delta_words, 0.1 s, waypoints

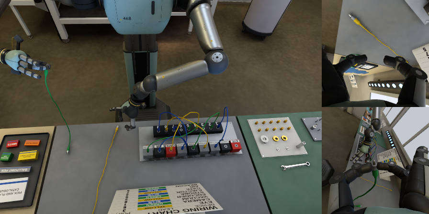R -428 591 576, 97 22 -13, 4 -63 -77, 6, tips 0 -14 128, 23 88 141, 0 9 130, -23 78 145. L -148 901 497, -41 86 -29, 58 0 -81, 32, tips 0 25 129, 23 -103 129, 0 -24 130, -23 -102 129. Base. Camera 1049, 4 83 56, 100 -5 0

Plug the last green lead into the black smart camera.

R right 0 tipaway 0 close 6t500515490i500502499m500475481r500500500 L right 1 tipaway 0 open 1t500500500i500501501m500500500r500500500 B500500500
